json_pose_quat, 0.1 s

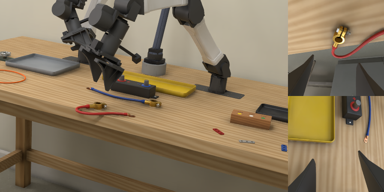R 224 -150 104, 26 61 -75, 86 21 47, 75. L 519 76 84, 33 -27 -90, 49 87 -8, 75. Camera 1738 824 506, -85 -42 -30, -47 88 9
{"right": {"position": [0.224, -0.150, 0.104], "rotation": [0.069, -0.524, -0.774, -0.349], "gripper": 0.075}, "left": {"position": [0.519, 0.076, 0.084], "rotation": [0.200, 0.239, 0.946, -0.095], "gripper": 0.075}}

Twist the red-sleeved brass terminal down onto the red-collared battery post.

{"left": {"position": [0.528, 0.067, 0.071], "rotation": [0.198, 0.287, 0.934, -0.074]}}
